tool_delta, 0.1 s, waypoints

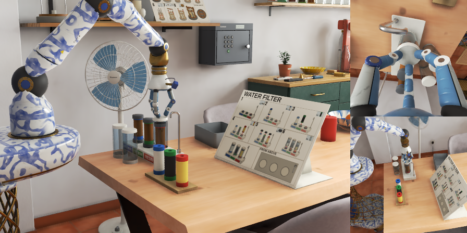R -60 325 1656, 1 100 -1, -98 0 -21, 27, tips 0 -22 148, 20 10 148, -17 11 147. Base. Camera 519, 0 20 98, 100 0 0

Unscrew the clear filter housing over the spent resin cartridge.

R500500498499500603497t500502499i498500499m500500500 B500500500
